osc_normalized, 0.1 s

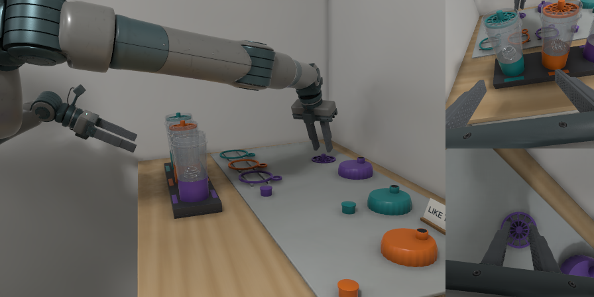R 798 -639 54, 38 -14 -91, -35 -94 0, 34. L 528 -104 132, 43 -75 -50, -87 -50 0, 128. Base. Camera -540 -792 427, 90 34 -26, 33 -94 -7

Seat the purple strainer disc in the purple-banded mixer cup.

[0.001, 0.002, -0.017, 0.000, 0.000, 0.000, 0.46, 0.000, 0.000, 0.000, 0.000, 0.000, 0.000, -1.00, 0.000, 0.000, 0.000]
